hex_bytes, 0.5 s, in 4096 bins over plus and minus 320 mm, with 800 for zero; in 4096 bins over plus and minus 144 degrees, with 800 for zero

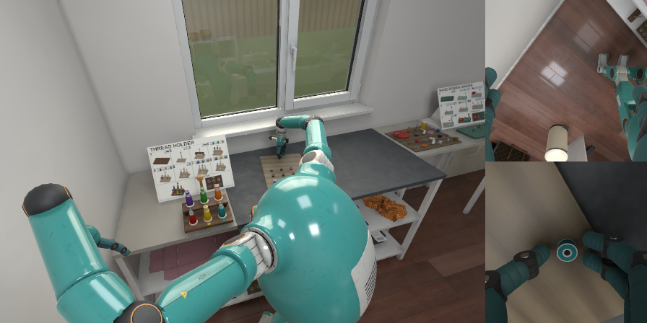R 200 867 1346, 1 100 3, 42 -3 91, 31, tips 0 -25 145, 12 24 147, -12 24 147. L -384 535 340, 0 100 0, 60 0 80, 126, tips 0 75 145, 12 -74 147, -12 -74 147. Base. Camera 892, -3 56 83, 100 6 0

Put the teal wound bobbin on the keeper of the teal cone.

7FE801806800800800DA680082B8008007CD7FE8007D4801800800800800800800000800800800800800800800800800800800800
